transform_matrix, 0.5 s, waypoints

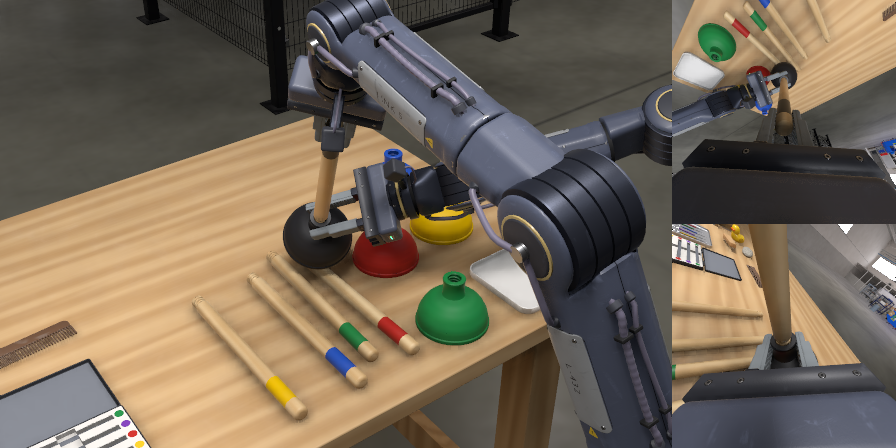R 712 17 126, 71 64 -30, 67 -49 56, 32. L 586 103 353, 45 -33 -83, 80 57 21, 21. Camera -97 790 869, 59 -59 -56, -72 -69 -3
right matrix: -0.212 0.671 0.711 0.712 0.597 -0.487 0.637 0.017 0.774 0.560 -0.297 0.126; gripper: 0.032
left matrix: -0.401 0.796 0.454 0.586 0.755 0.568 -0.328 0.103 -0.518 0.212 -0.828 0.353; gripper: 0.021

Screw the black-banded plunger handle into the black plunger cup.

right matrix: -0.213 0.671 0.711 0.712 0.597 -0.486 0.638 0.017 0.774 0.560 -0.296 0.126; gripper: 0.022
left matrix: 0.597 0.658 0.459 0.586 0.802 -0.501 -0.326 0.103 0.015 0.562 -0.827 0.352; gripper: 0.000
